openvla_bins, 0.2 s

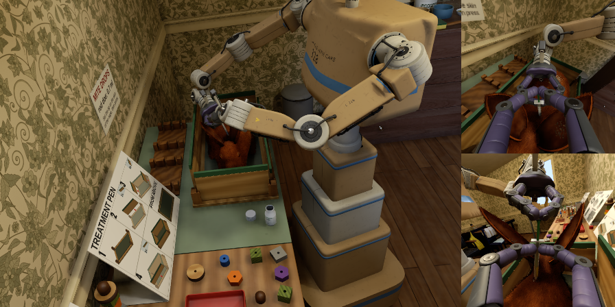R -32 -110 1363, 39 54 -74, -85 52 -6, 1, tips 0 -10 130, 0 8 131. L -50 -147 1326, -26 -13 96, 81 -57 14, 0, tips 0 6 145, 0 -6 146. Base. Camera 984, -12 -78 -61

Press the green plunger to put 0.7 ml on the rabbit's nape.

128 128 128 128 128 128 1 128 128 128 128 128 128 129 130 130 128 128 128 0 128 128 128 128 128 128 128 128 128
